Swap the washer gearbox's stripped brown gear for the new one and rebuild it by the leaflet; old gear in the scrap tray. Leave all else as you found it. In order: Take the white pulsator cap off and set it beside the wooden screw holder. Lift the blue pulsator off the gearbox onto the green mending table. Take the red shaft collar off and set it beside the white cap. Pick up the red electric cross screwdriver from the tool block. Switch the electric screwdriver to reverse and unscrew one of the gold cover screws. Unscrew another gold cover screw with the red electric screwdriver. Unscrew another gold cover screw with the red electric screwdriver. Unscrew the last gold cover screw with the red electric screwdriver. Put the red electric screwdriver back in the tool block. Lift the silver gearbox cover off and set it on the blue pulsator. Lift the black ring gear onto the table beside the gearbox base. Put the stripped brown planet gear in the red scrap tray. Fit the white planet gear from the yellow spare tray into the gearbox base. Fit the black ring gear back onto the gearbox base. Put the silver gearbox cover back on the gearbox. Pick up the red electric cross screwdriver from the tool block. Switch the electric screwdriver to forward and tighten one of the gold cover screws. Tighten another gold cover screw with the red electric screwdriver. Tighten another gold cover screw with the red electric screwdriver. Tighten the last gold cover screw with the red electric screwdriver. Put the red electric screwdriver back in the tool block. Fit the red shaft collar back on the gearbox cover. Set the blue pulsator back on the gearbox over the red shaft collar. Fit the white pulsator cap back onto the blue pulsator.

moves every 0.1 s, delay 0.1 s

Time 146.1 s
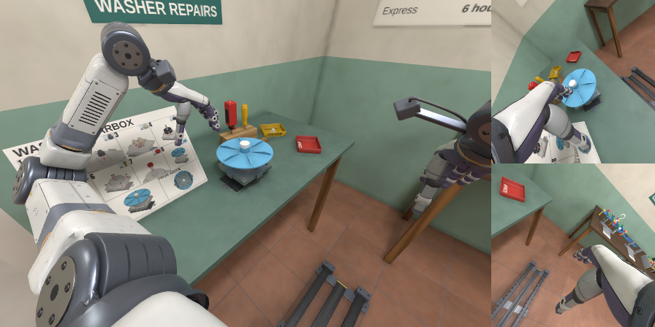C536 R589568316500600500572500570096t515488623i521606624m504606625r487607622l472604602e617543232 L470558360500600500428500430096t515512623i521394624m504394625r487393622l472396602e398568324 E546536

hold
R500498500 L500498500
R500492500e500493500 L500493500e500493500
R500485500e500485500 L500485500e500485500
R500477500e500478500 L500477500e500478501
R500474500e499475500 L500473500e502476502
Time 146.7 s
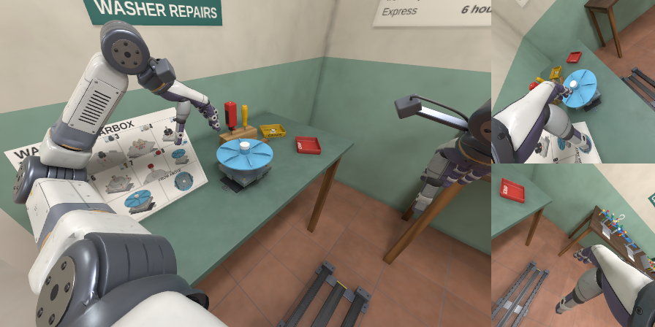C536 R589567316500600500572500570096t515488623i521606624m504606625r487607622l472604602e617543231 L470558360500600500428500430096t515512623i521394624m504394625r487393622l472396602e398568324 E546536

R500473500e499475500 L500473500e501475502
R500478500e500478500 L500478500e501478501
R500478500e500478500 L500478500e500478500
R500478500e500478500 L500478500e500478500
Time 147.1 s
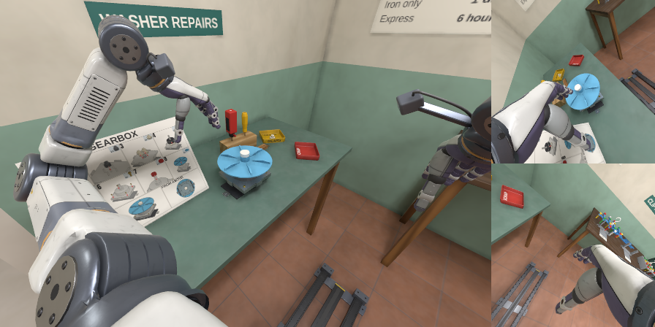C536 R589566316500600500572500570096t515488623i521606624m504606625r487607622l472604602e616542232 L470556360500600500428500430096t515512623i521394624m504394625r487393622l472396602e399567325 E546536

R500479500e500479500 L500479500e500479499
R500479500e500479500 L500479500e500479499
R500478500e500478500 L500478500e500478499
R500477500e500476500 L500476500e500476500
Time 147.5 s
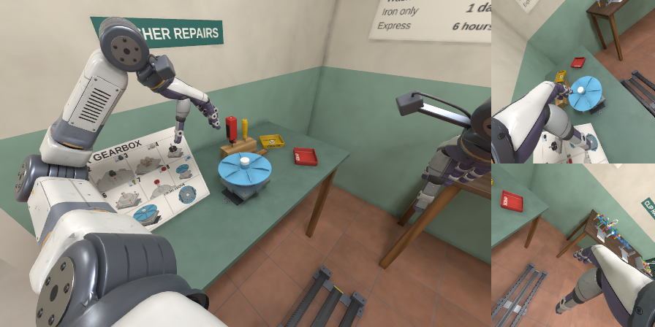C536 R589566316500600500572500570096t515488623i521606624m504606625r487607622l472604602e616542232 L470557360500600500428500430096t515512623i521394624m504394625r487393622l472396602e399568325 E546536

R500478500e500477500 L500477500e499477499
R500481500e501479500 L500481500e498479497
R500488500e501485500 L500489500e497485496
hold
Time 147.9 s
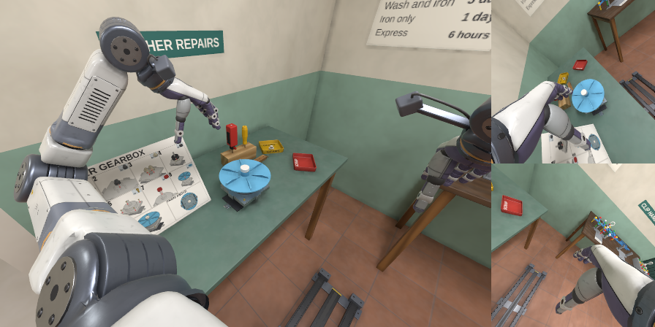C536 R589567316500600500572500570096t515488623i521606624m504606625r487607622l472604602e617542232 L470557360500600500428500430096t515512623i521394624m504394625r487393622l472396602e399568324 E546536

hold
hold
L500499500
hold
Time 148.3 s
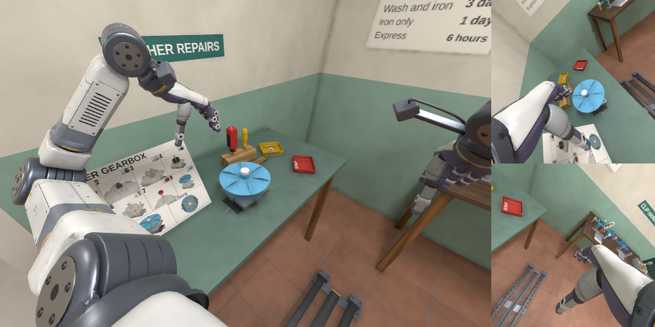C536 R589568316500600500572500570096t515488623i521606624m504606625r487607622l472604602e617543232 L470559360500600500428500430096t515512623i521394624m504394625r487393622l472396602e398568323 E546536

hold
B501500503
B503500510
B505500518
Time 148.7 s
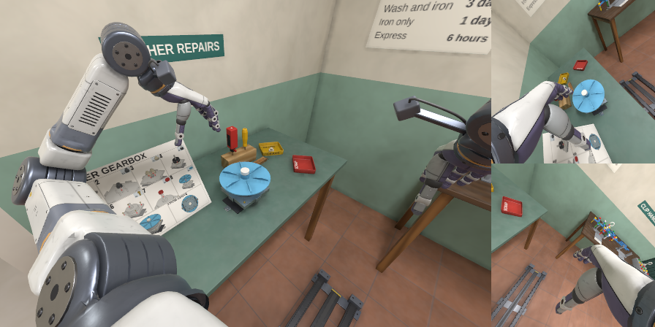C536 R589568316500600500572500570096t515488623i521606624m504606625r487607622l472604602e617543232 L470559360500600500428500430096t515512623i521394624m504394625r487393622l472396602e398568324 E546536

B508500525
B510500532
B513499539
B515498546
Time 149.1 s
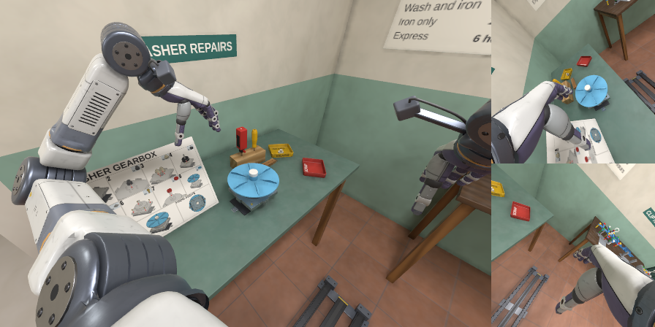C536 R589568316500600500572500570096t515488623i521606624m504606625r487607622l472604602e617543232 L470559360500600500428500430096t515512623i521394624m504394625r487393622l472396602e398568324 E546536

B518498553
B520497559
B522496563
B523495568
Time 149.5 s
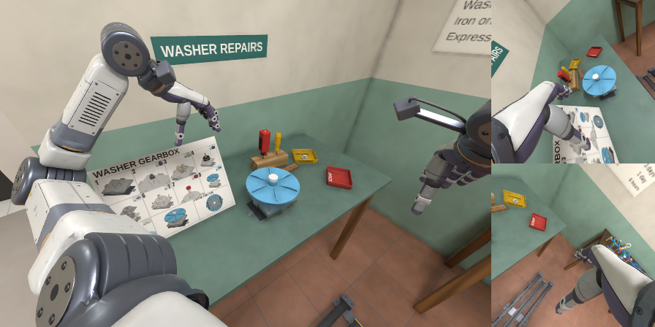C536 R589568316500600500572500570096t515488623i521606624m504606625r487607622l472604602e617543232 L470559360500600500428500430096t515512623i521394624m504394625r487393622l472396602e398568324 E546536

B525492572
B527490577
B528489579
B528487582
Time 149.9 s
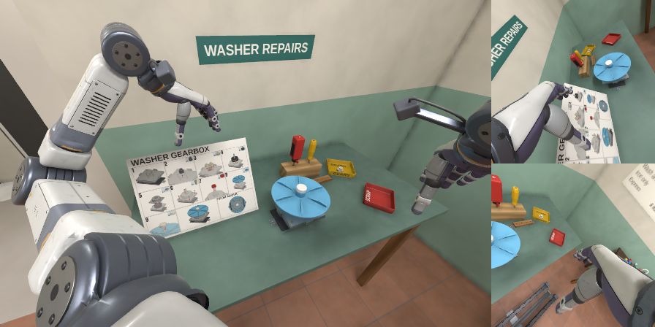C536 R589568316500600500572500570096t515488623i521606624m504606625r487607622l472604602e617543232 L470559360500600500428500430096t515512623i521394624m504394625r487393622l472396602e398568324 E546536

B529484584
B528482584
B527480585
B525478585
